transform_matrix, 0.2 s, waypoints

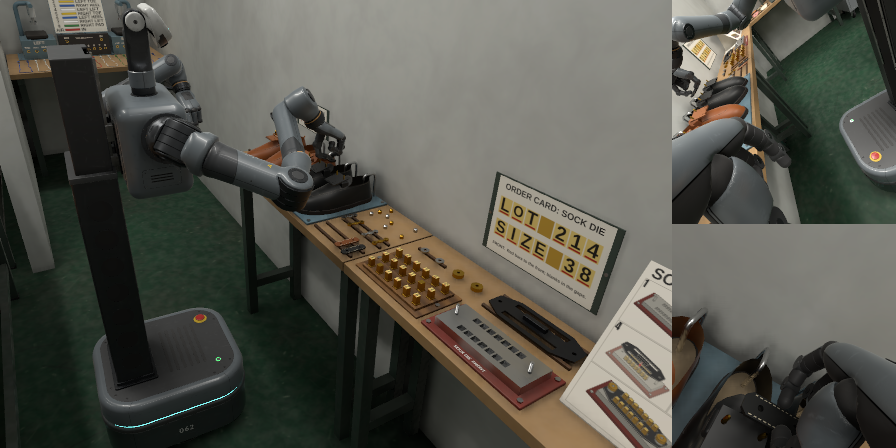R 575 -74 892, -1 -2 -100, 99 -10 -1, 8, tips 18 28 109, 25 60 109, 6 45 63, -14 43 57. L 250 440 876, 2 0 -100, -21 98 0, 45, tips 17 -4 124, 27 -88 125, 6 -44 75, -13 -40 66. Base. Camera -139 -1425 1485, 42 77 -48, 88 -47 3
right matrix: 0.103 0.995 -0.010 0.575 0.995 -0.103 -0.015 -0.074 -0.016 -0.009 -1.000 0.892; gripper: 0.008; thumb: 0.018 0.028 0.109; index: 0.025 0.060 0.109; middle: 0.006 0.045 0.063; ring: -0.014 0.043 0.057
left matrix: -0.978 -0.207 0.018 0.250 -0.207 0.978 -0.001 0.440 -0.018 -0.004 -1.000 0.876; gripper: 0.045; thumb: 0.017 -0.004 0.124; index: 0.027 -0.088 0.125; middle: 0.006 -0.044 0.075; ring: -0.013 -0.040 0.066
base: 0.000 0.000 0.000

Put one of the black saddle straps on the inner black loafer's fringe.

right matrix: 0.077 0.997 -0.010 0.568 0.997 -0.077 -0.016 -0.061 -0.016 -0.009 -1.000 0.887; gripper: 0.000; thumb: 0.020 0.035 0.105; index: 0.024 0.053 0.106; ring: -0.013 0.043 0.057
left matrix: -0.978 -0.207 0.018 0.250 -0.207 0.978 -0.001 0.441 -0.018 -0.005 -1.000 0.876; middle: 0.006 -0.044 0.074; ring: -0.013 -0.040 0.067
